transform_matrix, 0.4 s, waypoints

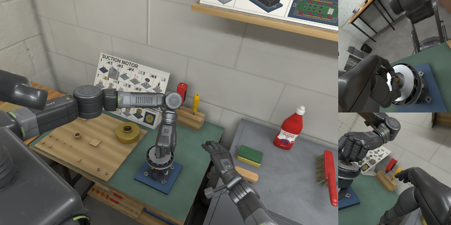R 554 -190 152, 34 55 -76, 50 58 64, 96, tips 15 -12 123, 21 106 124, 4 106 125, -13 107 122, -28 104 102. L 476 -24 130, -1 0 -100, 88 48 -1, 2, tips 17 -34 106, 19 -57 108, 6 -46 62, -10 -43 55, -22 -42 51. Base. Camera -24 -387 868, 63 43 -64, 61 -79 7
right matrix: -0.796 0.500 0.342 0.554 0.601 0.579 0.550 -0.190 0.077 0.644 -0.761 0.152; gripper: 0.096; thumb: 0.015 -0.012 0.123; index: 0.021 0.106 0.124; middle: 0.004 0.106 0.125; ring: -0.013 0.107 0.122; little: -0.028 0.104 0.102
left matrix: -0.483 0.876 -0.006 0.476 0.876 0.483 -0.005 -0.024 -0.001 -0.008 -1.000 0.130; gripper: 0.002; thumb: 0.017 -0.034 0.106; index: 0.019 -0.057 0.108; middle: 0.006 -0.046 0.062; ring: -0.010 -0.043 0.055; little: -0.022 -0.042 0.051
base: 0.000 0.000 0.000

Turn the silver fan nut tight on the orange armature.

right matrix: -0.795 0.500 0.342 0.554 0.601 0.580 0.550 -0.190 0.076 0.643 -0.762 0.152
left matrix: -0.663 0.748 0.000 0.477 0.748 0.663 0.000 -0.023 -0.001 0.000 -1.000 0.130; gripper: 0.005; thumb: 0.017 -0.032 0.106; index: 0.019 -0.060 0.109
